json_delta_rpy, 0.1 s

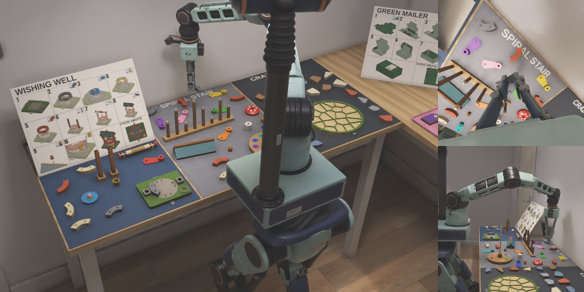R 635 14 920, 1 0 -100, 84 -54 1, 17. Base. Camera -903 734 1957, 69 -38 -62, -48 -88 0

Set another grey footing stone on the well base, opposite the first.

{"arm": {"position": {"x": -13.8, "y": 10.5, "z": 15.4}, "rotation": {"roll": -0.1, "pitch": 0.0, "yaw": -1.1}, "grip": 0.00}}
